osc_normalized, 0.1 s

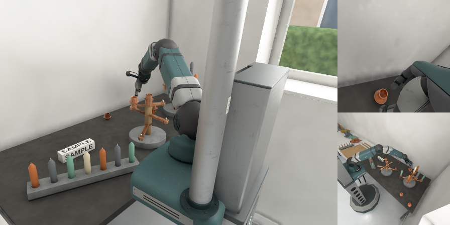R 672 -452 862, 17 13 -98, 58 -81 -1, 25, tips 15 19 124, 15 74 126, 6 44 74. Base. Camera -203 561 1342, 49 -78 -40, -83 -55 7

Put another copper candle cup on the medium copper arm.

[0.038, -0.016, -0.058, 0.003, -0.014, -0.012, 0.47, 0.000, 0.000, 0.000, 0.000, 0.000, 0.000, 0.000, 0.000, 0.000, 0.000, 0.000, 0.000]
